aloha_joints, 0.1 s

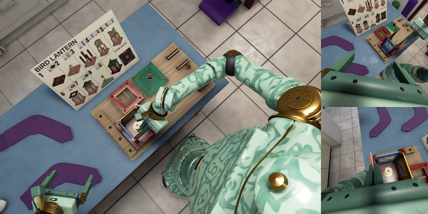R joints 45 29 -64 111 77 -75 14, 394 14 1077, 17 61 -77, 97 -26 0, 2. L joints 51 61 -40 104 121 -87 -7, 479 266 1217, 28 -57 -78, -90 -44 0, 110. Torso joints 511. Base. Camera 278 56 1938, 12 -19 -98, -84 -54 0
[0.895, 1.072, -0.698, 1.810, 2.110, -1.518, -0.118, 1.00, 0.784, 0.508, -1.122, 1.946, 1.350, -1.300, 0.243, 0.02, 0.511, 0.000, 0.000, 0.000]

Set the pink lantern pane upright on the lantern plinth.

[0.895, 1.072, -0.698, 1.810, 2.110, -1.518, -0.118, 1.00, 0.740, 0.503, -1.131, 1.906, 1.303, -1.248, 0.188, 0.00, 0.511, 0.000, 0.000, 0.000]
